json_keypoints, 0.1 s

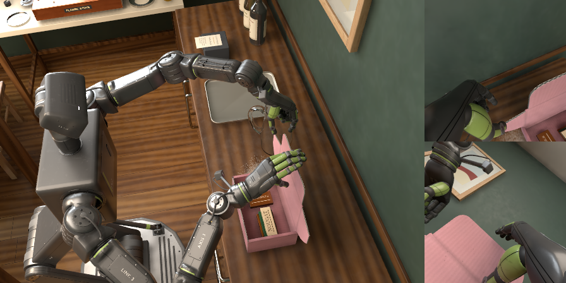R 634 -163 287, 94 12 -32, 29 23 93, 96, tips 15 -12 123, 21 106 124, 4 106 125, -13 107 122, -28 104 102. L 657 19 236, -5 -34 -94, -100 -3 6, 21, tips 15 -22 125, 15 -73 126, 7 -43 75, -10 -40 66, -21 -39 59. Base. Camera 384 -753 1243, 4 60 -80, 99 -14 -6
{"right": {"points": [521.2, -177.5, 325.6, 617.4, -176.2, 233.4, 650.5, -149.4, 341.3], "thumb": [15.0, -12.1, 123.1], "index": [21.1, 105.7, 124.2], "middle": [4.0, 106.3, 125.3], "ring": [-12.5, 106.7, 121.6], "little": [-28.1, 104.4, 102.2]}, "left": {"points": [663.0, 59.7, 348.4, 636.5, 18.0, 237.1, 677.9, 19.2, 234.5], "thumb": [15.2, -21.6, 124.8], "index": [15.2, -72.7, 125.5], "middle": [6.5, -43.4, 74.6], "ring": [-9.8, -40.2, 66.2], "little": [-21.4, -39.4, 59.1]}, "base": [0.0, 0.0, 0.000]}

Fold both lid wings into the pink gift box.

{"right": {"points": [524.5, -179.4, 322.3, 620.7, -178.1, 230.1, 653.8, -151.3, 338.0], "thumb": [14.9, -12.0, 123.1]}, "left": {"points": [663.1, 59.8, 348.3, 636.4, 18.2, 237.0, 678.2, 19.3, 234.4], "thumb": [15.3, -21.1, 124.8], "index": [15.0, -73.0, 125.6], "middle": [6.5, -43.5, 75.0], "ring": [-10.6, -40.2, 65.8], "little": [-21.4, -39.2, 59.2]}, "base": [0.0, 0.2, 0.000]}
